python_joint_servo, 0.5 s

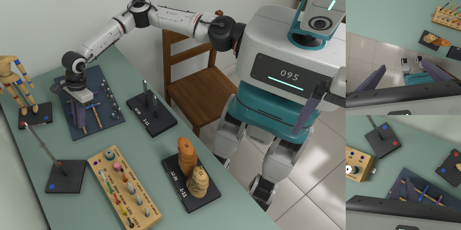R joints 62 89 -70 80 -87 64 1, 441 -619 64, 29 -1 -96, -18 -98 -5, 16. L joints 152 29 -112 93 143 -100 59, 349 128 417, 0 0 -100, 0 -100 0, 128. Torso joints 358. Base. Camera 761 -12 884, -52 -31 -80, -51 86 0
right.servo_j([1.076, 1.548, -1.229, 1.393, -1.512, 1.123, 0.017])
right.gripper.move(0.016)
left.servo_j([2.654, 0.498, -1.946, 1.627, 2.499, -1.749, 1.028])
left.gripper.move(0.128)
torso.move(0.358)
base.move(0.000, 0.000, 0.000)

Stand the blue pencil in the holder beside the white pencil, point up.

right.servo_j([1.038, 1.669, -1.228, 1.591, -1.774, 1.218, 0.458])
